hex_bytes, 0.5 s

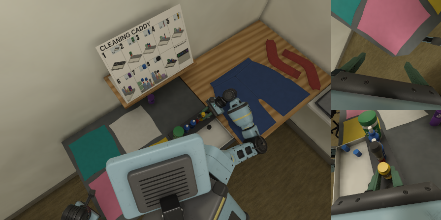R 237 1124 455, -63 70 -33, -46 -1 89, 27. L -331 1026 -69, 0 100 0, 85 0 -52, 110. Base. Camera 1210, 0 92 40, 100 0 0

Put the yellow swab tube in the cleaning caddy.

78B7FF874800800800C95800800800800800800000800800800
